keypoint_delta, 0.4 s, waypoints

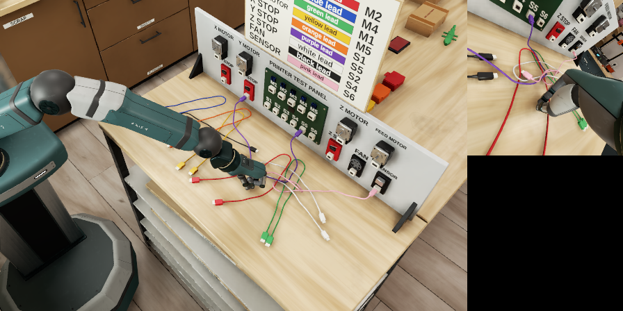R 41 991 671, 0 100 0, 100 0 -3, 0, tips 15 39 125, 18 50 125, 7 43 73. Base. Camera 1009, -1 78 62, 100 1 0

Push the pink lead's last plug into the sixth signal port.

R493482501513501512526497509t500491499i498516502m500500501 B500500500
